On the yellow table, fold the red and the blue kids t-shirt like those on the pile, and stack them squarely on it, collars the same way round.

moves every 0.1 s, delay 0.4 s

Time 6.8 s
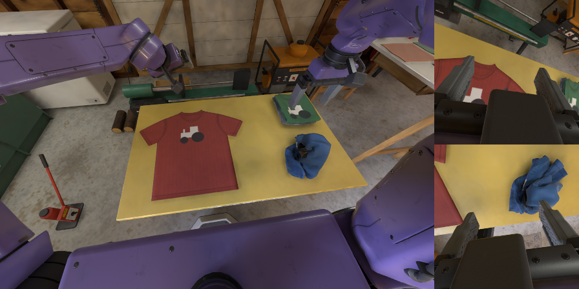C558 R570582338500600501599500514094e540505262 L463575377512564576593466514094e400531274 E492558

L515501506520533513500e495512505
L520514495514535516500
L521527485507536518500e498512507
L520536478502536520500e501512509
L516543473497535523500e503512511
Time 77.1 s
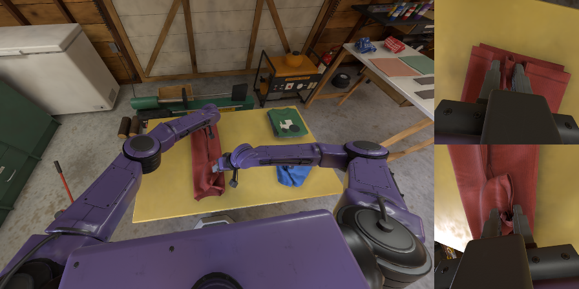C558 R500663317452587512587545521022e606595295 L475665384471586542595521523022e442591298 E492558

R514484500500487490500 L495479473491515499500e465486497
R513485499501487489500 L492480470491514499500e465489495
R513486498501488489500 L489481467491514499500e463491492
R512487498501488489507 L486482465490515499507
R511488498500488490500 L482484463490515499500
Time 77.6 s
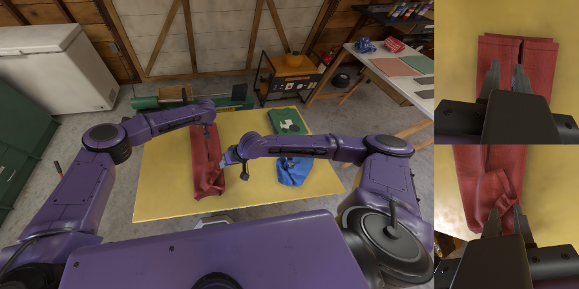C558 R507654317460591507587536533022e609588295 L476654375481590540598518505022e428583299 E492558

R510490498500488490506e493495507 L479487461490515499507
R508492497500488490500e493495508 L475490458491514500500
R507494497501488490505e490496509 L471491455491515500506
R506495497501487489500 L467494452490515500500
R505497497501488490500 L466496452490514499500
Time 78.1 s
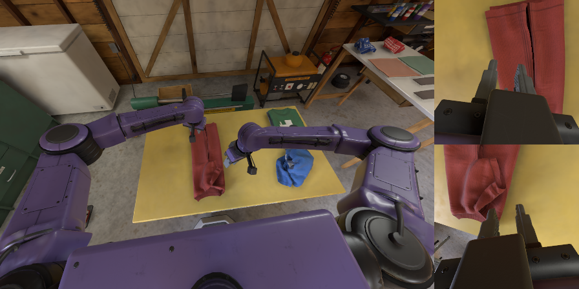C558 R513648316475597501584521550035e608583298 L471647360491595531597516480034e411578296 E492558

R503498498500492493500 L475499466493509499500e470500476
hold
R501500500
L501500500
hold
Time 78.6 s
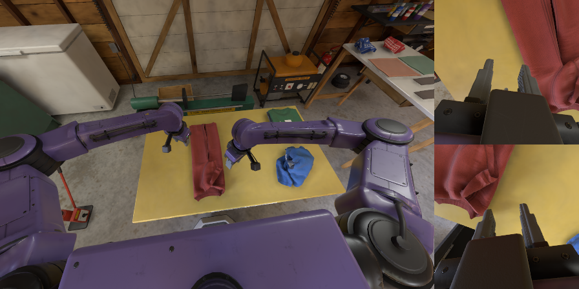C558 R516646315490600499575508566040e604580302 L457643340498598519590511457040e391575285 E492558

R499500498500499500503 L500500497500501500503
R498500494501494500500 L503500486498507500500
R497501491501487500505 L507501474497513499504
R496502488502483501500 L511502466496518499500
R495503487502481501503 L512503463496519498503e493505492
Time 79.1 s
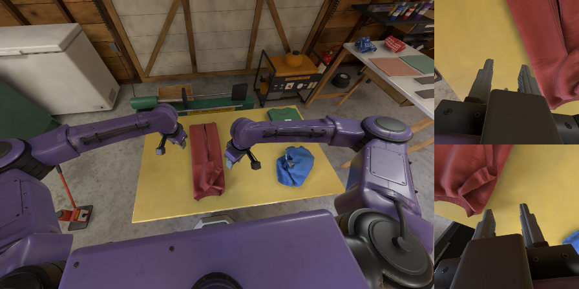C558 R516645315492600499574507567040e602579303 L455642337498598517589510455040e387574281 E492558

R494504485502481501500 L512505463496519499500e492507492
R493505485501481501500 L512506463495519498503e495507494
R493506485501482501500 L513506465495519498500e497507496
R493507485501482501506 L514507465495519498503e499506498
R493507486502482501500 L514507465496518499500e499506499
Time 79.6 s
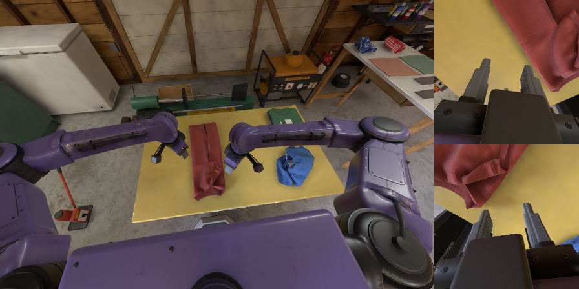C558 R514646310491600499557506582049e602580303 L459643325503599513577506436048e385575279 E492558

R493508485502482501500 L514509465496518499500e500507500
R492508485502481501500 L514510466498519498500e500510499
R492509484502481501503 L515511468500519498504e501511500
R491511484502481502500 L516514469501519498500e504513502
R490513483502481502500 L518517469502519498500e505516503
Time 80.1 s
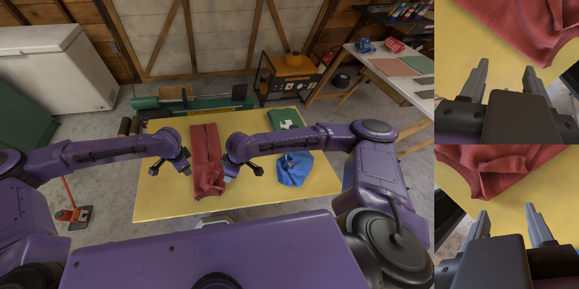C558 R511649304490599499531504595055e600583305 L465647308508600504554499416054e383578277 E492558

R489515483502481503500 L519520469502519497500
R489515484502482502500e491515502 L518520472502518497500
R493510489501488502500 L512514481502512498500
R497505495500495501503
R500501499500499500500
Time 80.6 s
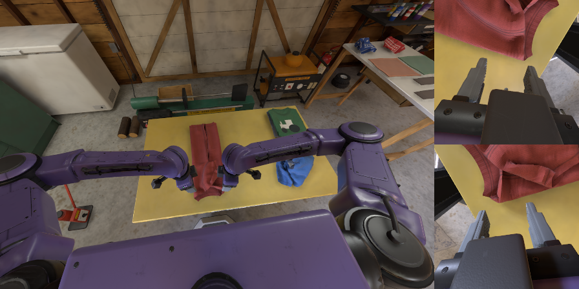C558 R507654296488599499501502600058e596588306 L473653294511599502527499404058e385584278 E492558

R500500500
hold
hold
hold
R500513498500500500497 L500514498
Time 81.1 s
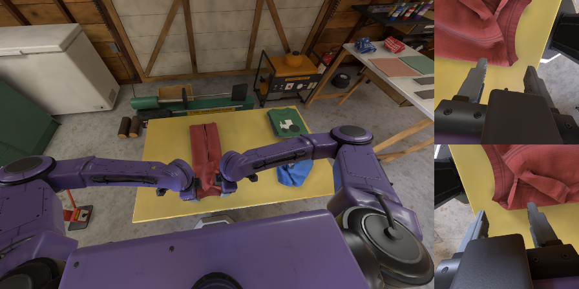C558 R504658293487599498487500599061e594592306 L477658287514599502513500401058e387588279 E492558

R500526496500500500495 L500527496500500500497
R499532495e498519494 L500532495e503519497
R499527496 L501527497e503517496
R500521497 L500520498e502512497
R500515498 L500515499500500500500e502509498
R500510500 L500510500
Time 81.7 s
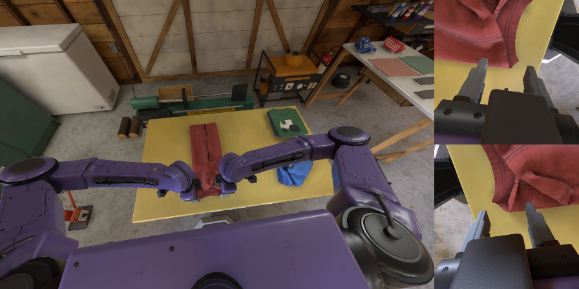C558 R504662292487599498488500599056e593594306 L477662287514599502513500401055e387590278 E492558

R500507501 L500507499
L500504500
hold
hold
hold
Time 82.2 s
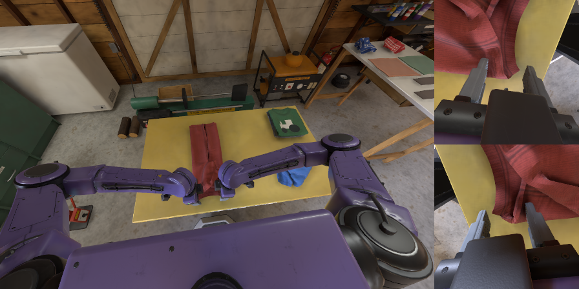C558 R504671291487599498487500599056e592599304 L477671286514599502513500401055e388596277 E492558

R500500500500500500493 L500501500499500500493
hold
hold
L500501500
hold
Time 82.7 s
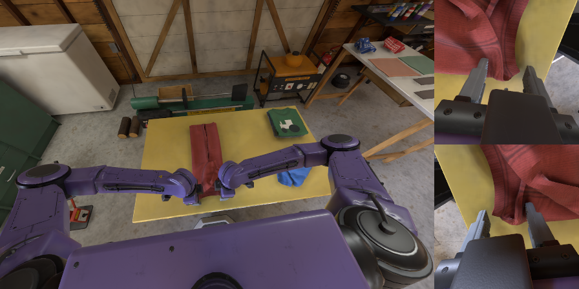C558 R504672291487599498487500599056e592600304 L477672286514599502513501401055e388597277 E492558

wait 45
R500501500500500500492 L500501500500500500492
hold
R500501501
hold
R500500500499500500493 L500501500499500500493
R500500500
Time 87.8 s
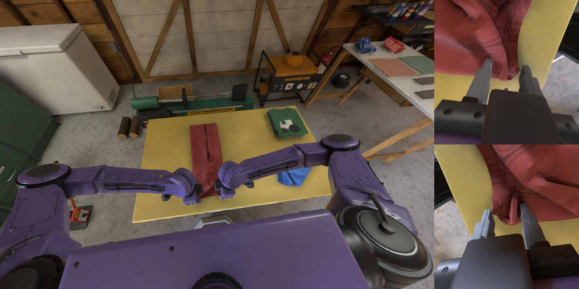C558 R504672291487599499487500599041e592600304 L477672286514599502513500401041e388596277 E492558

hold
hold
R500501501500500500493 L500501500500500499493
hold
L500501500
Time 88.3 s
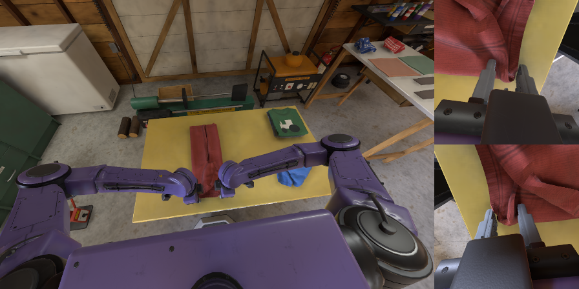C558 R504672291487599498487500599034e592600304 L477672286513599502513500401034e389596277 E492558

hold
R500500501500500500493 L500501500499500500493
hold
L500501500
hold
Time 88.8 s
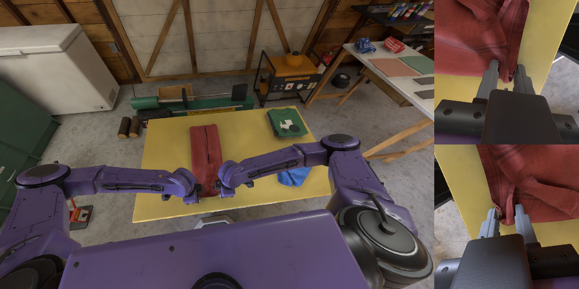C558 R504672292487599498487500599027e593600304 L477672287514599502513500401027e388596277 E492558

R500501500500500500492 L500501501500500500493
hold
hold
hold
R500501501500500500493 L500501500500500500493
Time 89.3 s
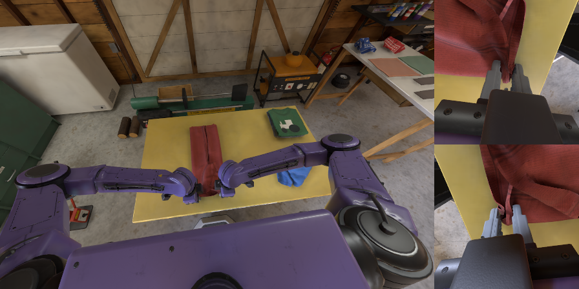C558 R504672292487599498487500599013e592599304 L477672287514599502513500401014e388596277 E492558

R499501501500500500493 L500501501500500500493
hold
hold
hold
R500501501500500500490
hold
